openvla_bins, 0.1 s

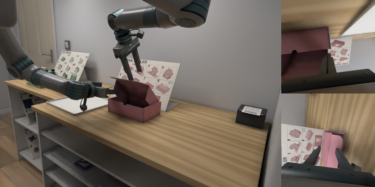R -27 -96 918, 24 77 59, -54 61 -57, 63. L -137 -9 1040, 56 2 83, -82 -16 55, 2. Base. Camera 375, 4 -96 -26

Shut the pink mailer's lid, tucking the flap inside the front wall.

127 135 130 132 130 125 127 127 128 128 128 128 128 0 128 128 128
